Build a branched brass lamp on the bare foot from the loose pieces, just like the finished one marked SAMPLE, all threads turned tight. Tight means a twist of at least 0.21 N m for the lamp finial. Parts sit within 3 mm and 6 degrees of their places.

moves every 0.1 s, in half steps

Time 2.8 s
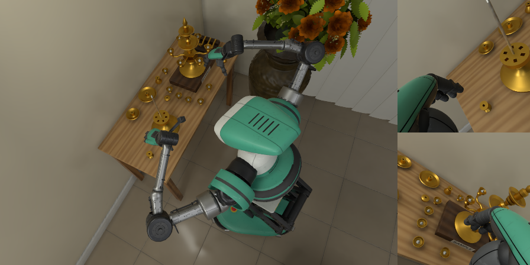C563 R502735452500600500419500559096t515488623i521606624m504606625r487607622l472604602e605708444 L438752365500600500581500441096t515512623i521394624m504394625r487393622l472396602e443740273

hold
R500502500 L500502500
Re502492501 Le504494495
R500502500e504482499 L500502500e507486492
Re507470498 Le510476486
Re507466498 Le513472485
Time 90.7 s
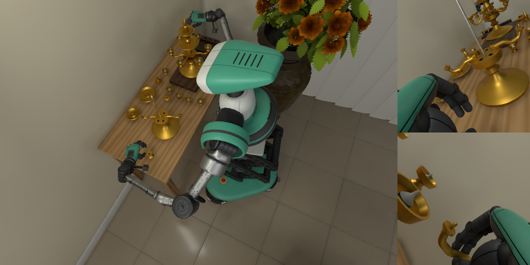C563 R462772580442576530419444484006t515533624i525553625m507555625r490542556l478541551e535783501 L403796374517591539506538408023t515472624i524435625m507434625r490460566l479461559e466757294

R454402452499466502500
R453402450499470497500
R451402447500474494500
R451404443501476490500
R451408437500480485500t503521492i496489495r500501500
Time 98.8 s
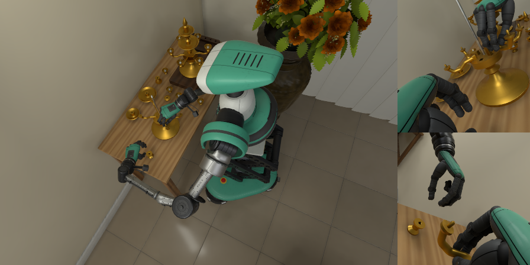C563 R430788409456589486424455453005t515535624i522554626m506556626r490543556l478541551e524795479 L403796374517591539506538408023t515472624i524435625m507434625r490460566l479461559e466757294

hold
R499500502
hold
hold
R499492502
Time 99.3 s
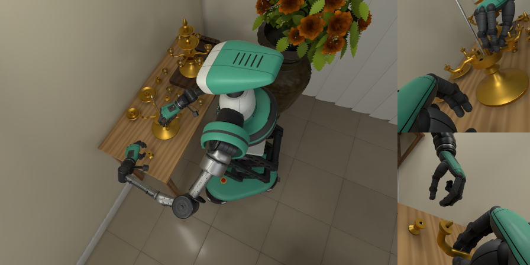C563 R430789409456589486424455452005t515535624i522555626m506556626r490543556l478541551e524795479 L403796374517591539506538408023t515472624i524435625m507434625r490460566l479461559e466757294

R499484502
hold
hold
R503498499
hold
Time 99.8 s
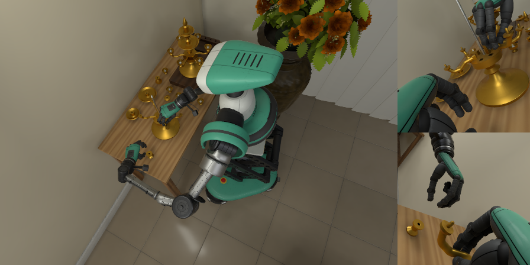C563 R430787409456589486424455452005t514535624i522554626m506556626r490543556l478541551e523795479 L403796374517591539506538408023t515472624i524435625m507434625r490460566l479461559e466757294

hold
R500496500498502499500
R502496501494504498500
R502496501494506500500
R503500499496504501500
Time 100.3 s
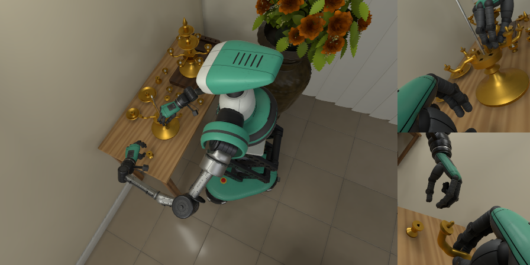C563 R430786409457589485423455454005t514535624i522554626m506556626r490543556l478541551e524795478 L403796374517591539506538408023t515472624i524435625m507434625r490460566l479461559e466757294

R503504499
R502508501
R499510502
R500508500
hold
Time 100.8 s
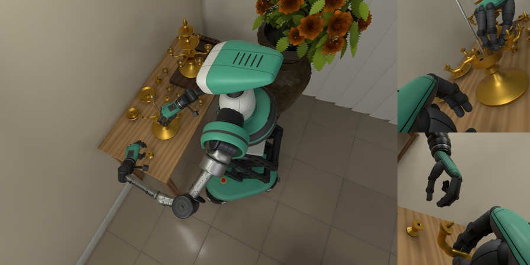C563 R431788409456589484423454456005t514535624i522554626m506556626r490543556l478541551e525796478 L403796374517591539506538408023t515472624i524435625m507434625r490460566l479461559e466757294

hold
hold
R500502500
R500506500
hold
Rt503519493i498485493m500494497
